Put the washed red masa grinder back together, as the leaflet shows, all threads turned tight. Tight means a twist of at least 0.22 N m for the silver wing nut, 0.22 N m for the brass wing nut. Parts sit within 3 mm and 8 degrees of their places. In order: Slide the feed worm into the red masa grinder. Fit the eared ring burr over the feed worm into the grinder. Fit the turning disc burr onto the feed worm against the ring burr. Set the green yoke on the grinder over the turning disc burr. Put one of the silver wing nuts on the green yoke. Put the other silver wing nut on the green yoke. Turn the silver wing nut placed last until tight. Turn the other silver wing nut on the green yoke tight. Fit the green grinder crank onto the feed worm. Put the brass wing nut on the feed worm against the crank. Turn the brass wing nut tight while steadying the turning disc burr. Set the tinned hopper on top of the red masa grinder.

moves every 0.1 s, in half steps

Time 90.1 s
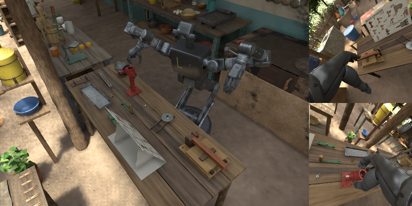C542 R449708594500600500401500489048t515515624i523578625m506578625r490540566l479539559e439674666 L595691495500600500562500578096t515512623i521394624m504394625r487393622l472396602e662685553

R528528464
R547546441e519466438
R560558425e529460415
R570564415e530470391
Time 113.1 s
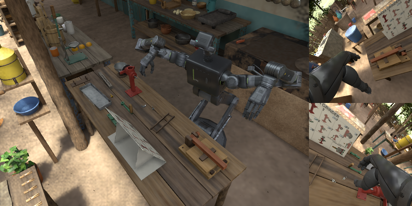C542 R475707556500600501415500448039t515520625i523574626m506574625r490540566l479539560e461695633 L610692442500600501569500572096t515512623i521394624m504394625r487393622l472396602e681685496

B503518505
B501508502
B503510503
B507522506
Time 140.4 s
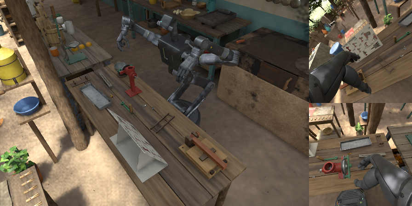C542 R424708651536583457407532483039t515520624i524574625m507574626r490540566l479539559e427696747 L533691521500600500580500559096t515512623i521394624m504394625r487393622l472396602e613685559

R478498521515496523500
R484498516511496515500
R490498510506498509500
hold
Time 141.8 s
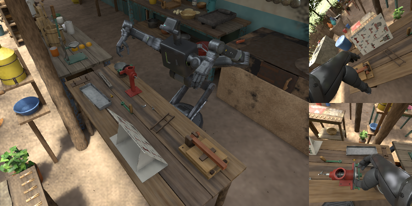C542 R428708621530590469407521470039t515520624i524574625m507574626r490540566l479539559e423695713 L558692503500600500572500569096t515512623i521394624m504394625r487393622l472396602e632686552

B517549549
B513539540
B509527529
B504512514
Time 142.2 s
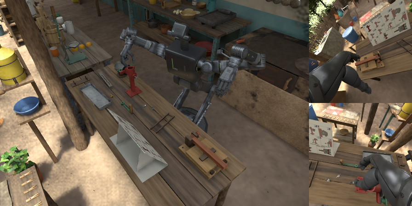C542 R441708589534590473411521459039t515520624i524574625m507574626r490540566l479539559e425696681 L585692488499600501563500578096t515512623i521394624m504394625r487393622l472396602e652685547

hold
hold
hold
hold
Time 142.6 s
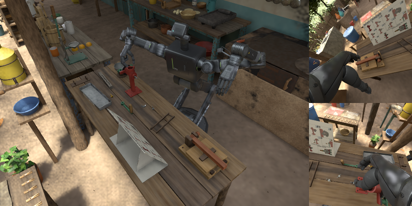C542 R440708591534590472411521459039t515520624i524574625m507574626r490540566l479539559e424696681 L584691490500600500562500578096t515512623i521394624m504394625r487393622l472396602e652685547

hold
hold
hold
hold
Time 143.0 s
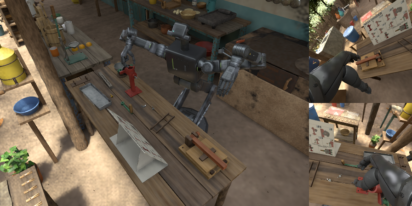C542 R441708589534590473411521459039t515520624i524574625m507574626r490540566l479539559e424696680 L585692489500600500562500578096t515512623i521394624m504394625r487393622l472396602e652685547

R503508495504510499500t500503500i500497500m500497500
R510518484509520498500t501507499i500498500m500496499
R518530472516532497500t500502500
R522540464522542498500t500504499i500498500m500497499
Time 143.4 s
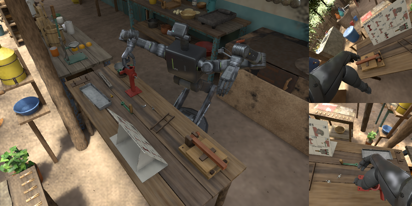C542 R442710587532591473408523468032t515524624i524571625m507571625r490540566l479539559e424692674 L585691489500600500562500578096t515512623i521394624m504394625r487393622l472396602e652685547

R525546458524550498500t501511498i499494499m499494499r500500498l500500498
R528550456525554495500t500501500i500499500m499500500r500501500l501500500e507448396
R528552456523556497500t500496501m500503501r500500501l500500501e521436403
R525554461523556499500e536428408
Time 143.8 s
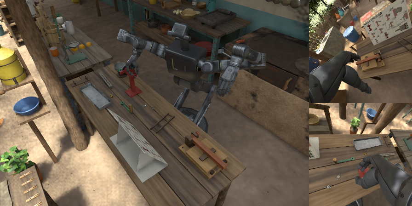C542 R448722577525595480405528513027t515527624i523569625m506569625r490540566l479539559e425681653 L585692489500600500562500578096t515512623i521394624m504394625r487393622l472396602e652685547

R523558468521558501500e536444408
R520562474518558500500e537460410
R514566476518558500500e533478414
R514566476517558502500e529498409
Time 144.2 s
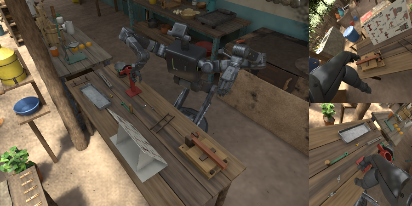C542 R452735571517598486419522555031t515524624i524570625m506571625r490540566l478539560e433671634 L585692489500600500562500578096t515512623i521394624m504394625r487393622l472396602e652685547

R515568477517560502500e522516410
R515566477515560503500
R515566477514558504500
R516566479514558507500
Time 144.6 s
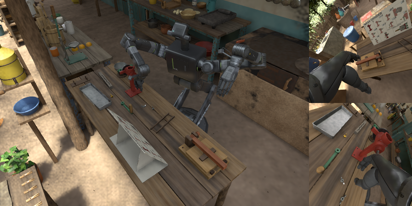C542 R456750566509599492450511586031t515524624i524570625m506571625r490540566l478539560e438676616 L585692489500600500562500578096t515512623i521394624m504394625r487393622l472396602e652685547

R516566479512558508500
R515568477511558507500
R513572481508550506500
R510574487507540505500
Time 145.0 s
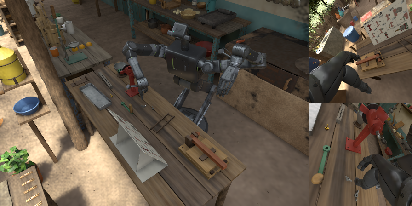C542 R459765561501600499489501599031t515524624i524570625m506571625r490540566l478539560e441687603 L585692489500600500562500578096t515512623i521394624m504394625r487393622l472396602e652685547

R505562493503522503500
R502546499
R501524502
hold
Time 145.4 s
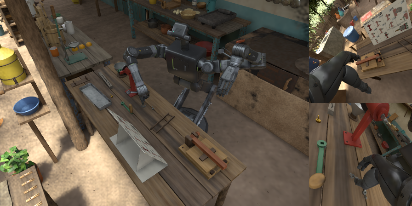C542 R459776560500600500499500600031t515524624i524570625m506571625r490540566l478539560e441694599 L585692489500600500562500578096t515512623i521394624m504394625r487393622l472396602e652685547

R500500503
hold
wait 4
R500496503
R498496504
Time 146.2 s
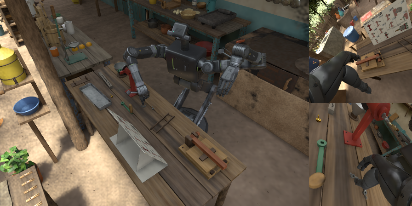C542 R459776560500600500498500600031t515524624i524570625m506571625r490540566l478539560e441694599 L585692489500600500562500578096t515512623i521394624m504394625r487393622l472396602e652685547

hold
R500498503
hold
R501500502500502500500
R501514502500504500500e492524499
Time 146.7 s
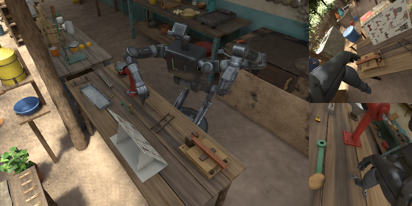C542 R459776560500600500499500600031t515524624i524570625m506571625r490540566l478539560e441694599 L585692489500600500562500578096t515512623i521394624m504394625r487393622l472396602e652685547

R501530502500504500500e489540496
R501538502500504500500e492540494
R500536500
R501534502
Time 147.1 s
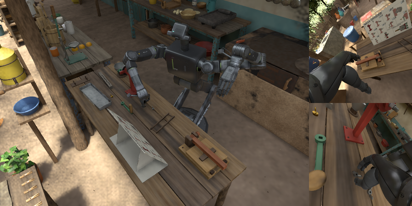C542 R460784560500600500501500600031t515524624i524570625m506571625r490540566l478539560e440701598 L585692489500600500562500578096t515512623i521394624m504394625r487393622l472396602e652685547

R500528503
R500516503
hold
Rt500502500i500498500m500497500
Rt500505500i500496500m500495500
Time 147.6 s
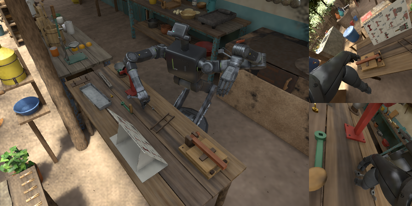C542 R460787560500600500501500600031t515524624i524570625m506570625r490540566l478539560e440703598 L585692489500600500562500578096t515512623i521394624m504394625r487393622l472396602e652685547

Rm500495500
Ri500496500m500495500
Rt500505500i500496500m500495500
Ri500496500m500495500
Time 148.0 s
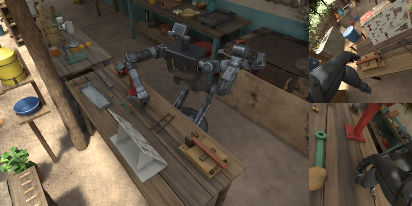C542 R460787560500600500501500600021t515527625i524564625m506563625r490540566l478539560e440703598 L585692489500600500562500578096t515512623i521394624m504394625r487393622l472396602e652685547

Rt500505500i500496500m500495500
Rt500506500i500496500m500495500
Rt500506500i500496500m500495500
Rt500507499i500496500m500495500
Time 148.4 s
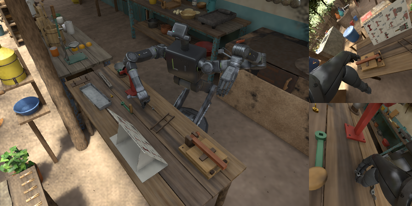C542 R460787560500600499501501600013t515531625i524559625m506557626r490540566l478539560e440703598 L585692489500600500562500578096t515512623i521394624m504394625r487393622l472396602e652685547

Ri500495500m500494500
Ri500499499m500499499
Rt500510497i499498499m500498498r500500498l500500498
Rt501515495i499496498m500496497r500500497l501500497
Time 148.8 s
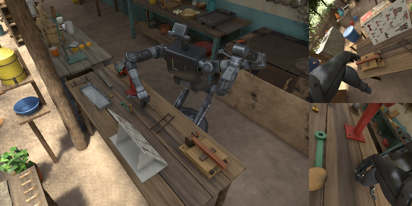C542 R460787560500600500501500600010t515532625i524558625m506556626r490540566l478539559e440703598 L585692489500600500562500578096t515512623i521394624m504394625r487393622l472396602e652685547

Rr500500497
Ri499494498r500500497l501501497
Rt501512497m499494497r500500497
Rr500500497l500500498
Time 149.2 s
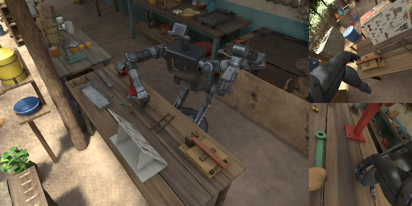C542 R460787560500600500501500600008t516534624i524559625m507555625r490540562l479540556e440703598 L585692489500600500562500578096t515512623i521394624m504394625r487393622l472396602e652685547

Rr500500497l500500498
R500498503
R500480503m500495498r500501497l500501498
R500456503499500498500
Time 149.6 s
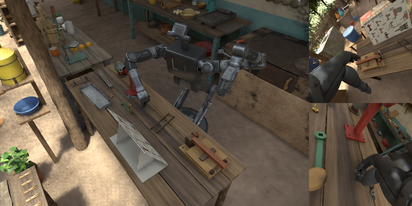C542 R460786560500600500501500600008t516534625i524559625m506555625r490540559l479540553e439703598 L585692489500600500562500578096t515512623i521394624m504394625r487393622l472396602e652685547

R498436504496494495500
R496428508491486492500r499501499l500501498
R495426509483474486500
R492422512475464479500
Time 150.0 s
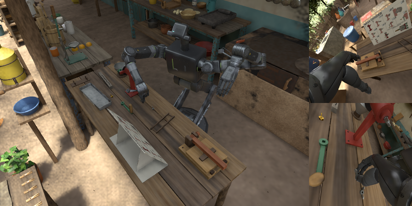C542 R459772561506600493491507599008t516534625i524559625m506555625r490541557l478542551e436694605 L585692489500600500562500578096t515512623i521394624m504394625r487393622l472396602e652685547

R490418513470458476500r500502499e468454578
R490414513465456477500
R490412513464456478500
R490418513462458479500
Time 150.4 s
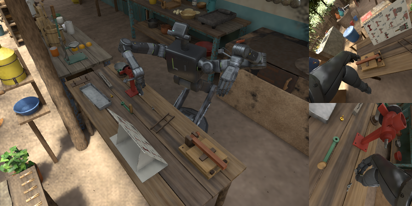C542 R458754562528593475465534587008t516534625i524559625m506555625r490543556l478542551e429686623 L585692489500600500562500578096t515512623i521394624m504394625r487393622l472396602e653685547

R490416513458458483500
R490416513456460484500
R490416513455462486500
R487418516451464488500
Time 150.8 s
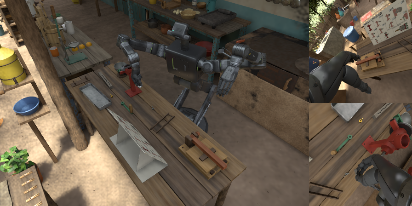C542 R457738564546580461450560563008t516534625i524559625m506555625r490543556l478542551e423687643 L585692489500600500562500578096t515512623i521394624m504394625r487393622l472396602e653685547

R485422523448468491500e487524604
R480430532448470491500e492532607
R473436543447472492500e497546613
R465440549444476494500e505558623
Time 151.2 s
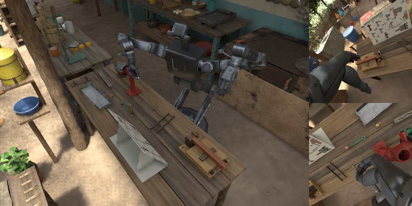C542 R453720570564555447445581518008t516534625i524559625m506555625r490543556l478542551e421694665 L585692489500600500562500578096t515512623i521394624m504394625r487393622l472396602e652685547

R463444556442478496500
R462446557442480496500
R463448556441484497500
R462448555441488497500
